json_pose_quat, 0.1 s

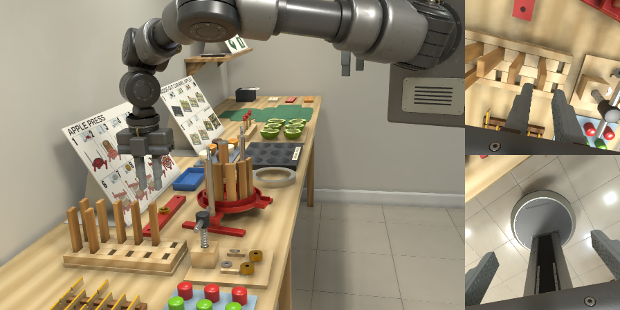R 282 -59 366, 0 0 -100, 0 -100 0, 110. L 558 466 175, 0 -1 -100, -94 -34 1, 24. Base. Camera -88 1142 511, 51 -81 -29, -85 -53 -5
{"right": {"position": [0.282, -0.059, 0.366], "rotation": [0.000, 1.000, 0.000, 0.000], "gripper": 0.110}, "left": {"position": [0.558, 0.466, 0.175], "rotation": [0.004, 0.818, -0.576, 0.000], "gripper": 0.024}, "base": [0.000, 0.000, 0.000]}

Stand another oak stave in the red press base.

{"right": {"position": [0.281, -0.060, 0.365]}, "left": {"position": [0.558, 0.468, 0.156], "rotation": [0.000, 0.815, -0.579, 0.000]}}
